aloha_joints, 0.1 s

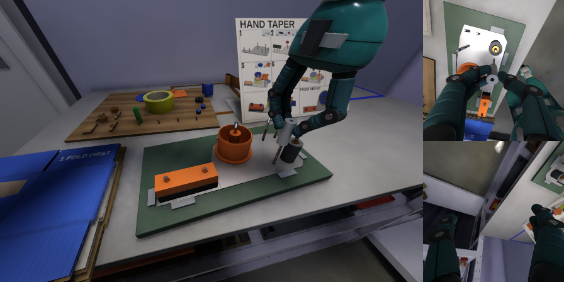R joints 96 86 -66 141 93 -91 8, 344 -250 275, 32 -12 -94, 35 94 0, 126, tips 0 -75 146, 12 74 147, -12 74 147. L joints 84 31 -68 93 -98 95 -47, 425 14 124, -2 4 -100, -58 -82 -2, 11, tips 0 15 145, 12 -12 147, -12 -14 147. Torso joints 488. Base. Head 28 40. Camera 183 40 255, 68 36 -64, 47 -88 0
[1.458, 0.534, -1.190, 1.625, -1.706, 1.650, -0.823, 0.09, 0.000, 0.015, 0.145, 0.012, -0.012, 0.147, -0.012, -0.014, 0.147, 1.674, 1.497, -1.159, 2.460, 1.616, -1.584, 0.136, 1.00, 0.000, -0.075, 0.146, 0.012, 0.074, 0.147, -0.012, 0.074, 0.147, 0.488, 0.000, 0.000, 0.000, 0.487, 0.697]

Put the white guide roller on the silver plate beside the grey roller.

[1.451, 0.532, -1.196, 1.623, -1.713, 1.643, -0.825, 0.00, 0.000, 0.010, 0.144, 0.012, -0.010, 0.146, -0.012, -0.009, 0.145, 1.674, 1.497, -1.159, 2.461, 1.616, -1.584, 0.136, 1.00, 0.000, -0.075, 0.146, 0.012, 0.074, 0.147, -0.012, 0.074, 0.147, 0.488, 0.000, 0.000, 0.000, 0.487, 0.696]
